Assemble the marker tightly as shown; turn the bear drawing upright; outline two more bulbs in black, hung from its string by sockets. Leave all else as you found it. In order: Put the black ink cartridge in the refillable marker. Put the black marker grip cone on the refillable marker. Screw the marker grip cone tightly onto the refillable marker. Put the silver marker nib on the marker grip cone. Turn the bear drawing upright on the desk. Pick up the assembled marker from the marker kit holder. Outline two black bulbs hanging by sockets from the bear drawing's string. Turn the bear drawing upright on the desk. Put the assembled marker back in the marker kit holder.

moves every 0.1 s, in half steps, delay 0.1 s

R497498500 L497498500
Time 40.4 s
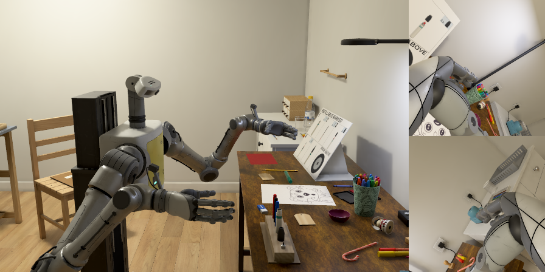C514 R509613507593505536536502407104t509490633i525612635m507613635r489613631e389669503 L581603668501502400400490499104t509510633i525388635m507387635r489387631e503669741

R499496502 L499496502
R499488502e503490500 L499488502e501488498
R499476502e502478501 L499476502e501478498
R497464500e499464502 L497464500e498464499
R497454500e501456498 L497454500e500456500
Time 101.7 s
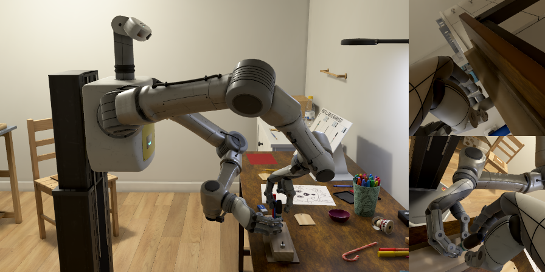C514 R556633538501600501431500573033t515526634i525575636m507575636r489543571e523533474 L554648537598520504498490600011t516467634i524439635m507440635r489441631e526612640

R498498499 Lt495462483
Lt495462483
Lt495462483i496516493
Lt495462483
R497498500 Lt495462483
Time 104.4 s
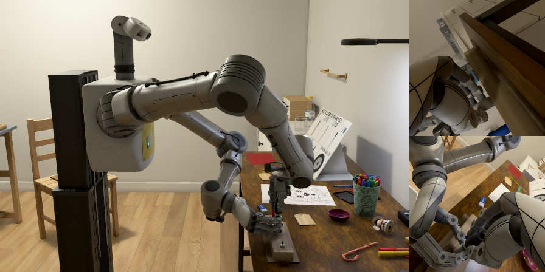C514 R555633537500600500495500600012t516535634i526563635m506563635r489543565e515531463 L555648537598520504498490600011t516467634i526439635m507441634r489442630e526612640

R499498502500588500500t501516495m500491496r500501497 Lt495462483
R499496502498586499500t501517495i498495498r500501498 Lt495462483
R500498500500586497500t501514496i499496499m499490496 Lt495462483
R502498501500586497500t500511497i500499500m499490496r500502499 Lt495462483
R502498501500586497500t500511497e513502513 Lt495462483
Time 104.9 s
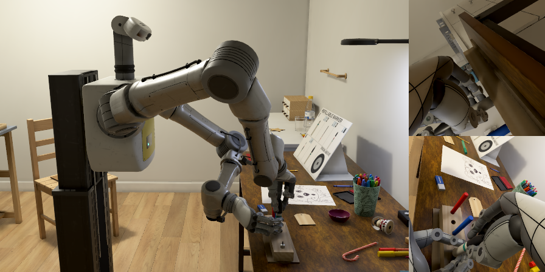C514 R555633538499600500566500575011t516535634i526559634m507566636r489545561e511523461 L555648537598520503499490600010t516467634i526439635m506441634r489441631e526612640

R502498501498584499500t500511497i499501500e514532501 Lt495462483
R498498499497584500500t500511497e518556496 Lt495462483
R498500499496582499500t500513496i499498499 Lt495462483
R499500502497568498500t500515495i499496499m500489495 Lt495462483
R499498504497550498500t501517494i499493497 Lt495462483
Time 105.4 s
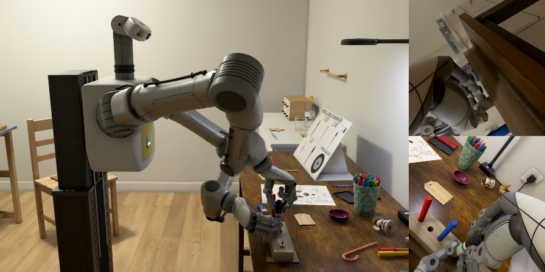C514 R555633537499600500599501512013t516534634i526563635m507564636r489547560e515530462 L555648537598520504498490600010t516467634i526440635m506441634r489441631e526612640

R499498502497528498500t501517494i499494498 Lt495462483
R499498502t500517494 Lt495462483
Rt500517495 Lt495462483
R499498502500500500500t500517495 Lt495462483
Rt500517495 Lt495462483
Rt500512497i499497499m499492497 Lt497473490i497512495m500508496r500503499
Rt500503499i500499500m500498499 Lt498492498i499504499m500503499r500501500
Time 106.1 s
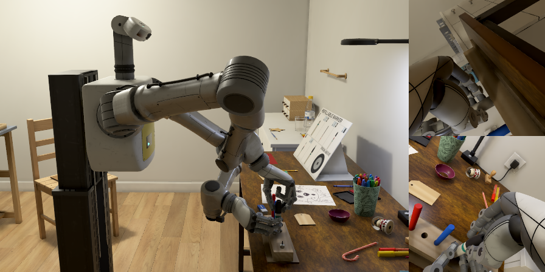C514 R555633538500600500600500495012t516534634i526561635m507564636r489547560e518531467 L555648537598520503499490600011t516467634i525439635m507441634r489441631e526612640

R500496500t500500499i500501500m500501500 Lt500501500i501500500m499500500r500499500
R499494502t500499500 Li501499500m500499500
R499492502500496500500i500501500 L498498503m500499500r500499500
R499486502500474500500t500499500i500501500m500501500 L496498502t500500499i499499500r500499500
R499480502500448500500t500498500i500503500m500503500e467482464 L490496503t500503500i500497500m500497500r500496500
R499478502500420500500t499494500i500509500m500508500r500498503e456474456 L473492499t499505500i500491500m500490500r500490500
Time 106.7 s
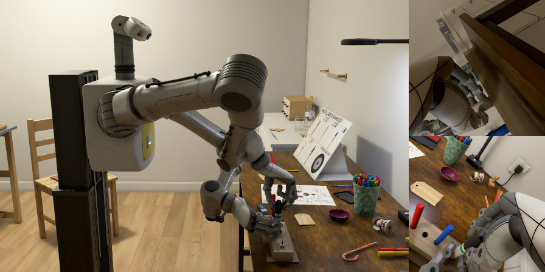C514 R556631537500600500600500507017t515531634i527563635m508566636r489547560e517530465 L554648537598520504498490600016t515469634i526437636m506438635r489439631e526612640

R496478502500402500500t499491499i499512500m500510499r500497507e451474452 L454488500t499508500i499487499m500486500r500487500
R497476500500392500500t498490499i499513500m499511499r500497507e458474466 L446486501t499508500i499488499m500487500r500486500
R497476500502390501500t498490500i499512501m499511500r500499506e478456499 L445482506i499491500m500491501r500489500
R500476503503390500500t499493500i500509500m500508500r500500504 L449474514497500500500t500502500
R502476501503390500500m500505500r500500503e525436567 L453464525496498499500
